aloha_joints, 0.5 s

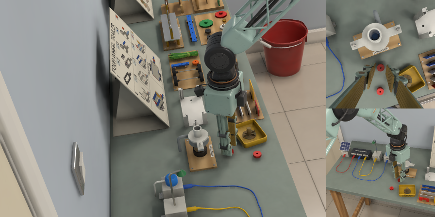R joints 15 56 81 0 43 -167, 916 -238 45, 0 0 -100, -46 -89 0, 36. Torso joints 165. Camera 1065 984 1196, 2 -78 -62, -99 8 -14
[0.263, 0.980, 1.415, -0.001, 0.746, -2.922, 0.20, 0.165]

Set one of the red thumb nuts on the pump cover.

[0.263, 0.994, 1.415, -0.001, 0.731, -2.922, 0.20, 0.165]
